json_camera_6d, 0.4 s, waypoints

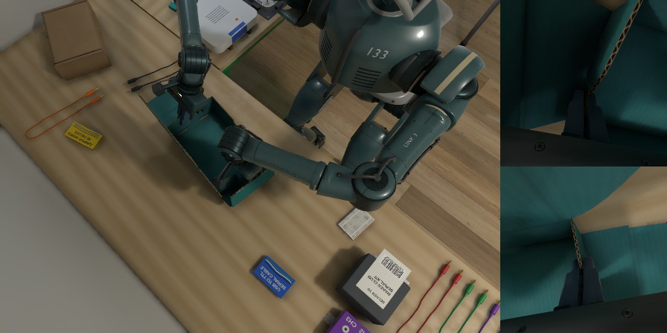R -195 -135 1018, -28 59 76, -67 -69 29, 2. L -13 10 980, 10 30 95, -67 -69 29, 3. Base. Camera 1725, -2 -37 -93
{"right": {"position": [-0.195, -0.135, 1.018], "rotation": [-0.693, 0.426, -0.582, -0.666, -0.687, 0.290], "gripper": 0.002}, "left": {"position": [-0.013, 0.010, 0.980], "rotation": [-0.735, 0.666, -0.127, -0.670, -0.685, 0.285], "gripper": 0.003}, "base": [0.000, 0.000, 0.000]}

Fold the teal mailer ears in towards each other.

{"right": {"position": [-0.197, -0.128, 1.029], "rotation": [-0.638, 0.324, -0.698, -0.668, -0.684, 0.293], "gripper": 0.004}, "left": {"position": [-0.019, 0.016, 0.986], "rotation": [-0.730, 0.669, -0.139, -0.676, -0.677, 0.290], "gripper": 0.004}, "base": [0.000, 0.000, 0.000]}
